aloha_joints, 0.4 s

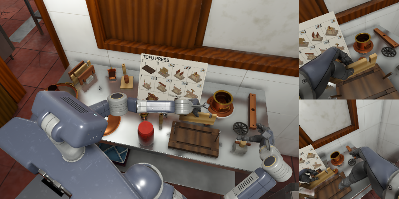R joints 75 63 -40 77 81 -78 28, 539 -458 352, 35 68 -64, 89 -45 0, 96, tips 15 -12 123, 21 106 124, 4 106 125, -13 107 122, -28 104 102. L joints -22 76 -69 42 30 -70 94, 622 -204 197, 12 -35 -93, -94 -34 0, 8, tips 15 -34 124, 24 -57 125, 6 -56 125, -10 -43 55, -22 -42 50. Torso joints 710. Base. Camera -71 -349 1179, 51 34 -79, 53 -85 -2
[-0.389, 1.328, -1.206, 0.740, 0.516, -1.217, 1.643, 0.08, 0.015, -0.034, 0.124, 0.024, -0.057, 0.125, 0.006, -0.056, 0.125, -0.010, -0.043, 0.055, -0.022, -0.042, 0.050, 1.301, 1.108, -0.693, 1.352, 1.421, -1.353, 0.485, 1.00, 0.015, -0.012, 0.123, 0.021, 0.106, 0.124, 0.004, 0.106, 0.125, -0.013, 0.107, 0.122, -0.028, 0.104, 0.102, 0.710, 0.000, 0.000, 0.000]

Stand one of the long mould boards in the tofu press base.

[-0.464, 1.235, -1.259, 0.584, 0.476, -1.041, 1.707, 0.00, 0.015, -0.046, 0.120, 0.023, -0.053, 0.123, 0.006, -0.048, 0.122, -0.010, -0.042, 0.056, -0.022, -0.042, 0.050, 1.301, 1.107, -0.693, 1.353, 1.421, -1.353, 0.485, 1.00, 0.015, -0.012, 0.123, 0.021, 0.106, 0.124, 0.004, 0.106, 0.125, -0.013, 0.107, 0.122, -0.028, 0.104, 0.102, 0.710, 0.000, 0.000, 0.000]
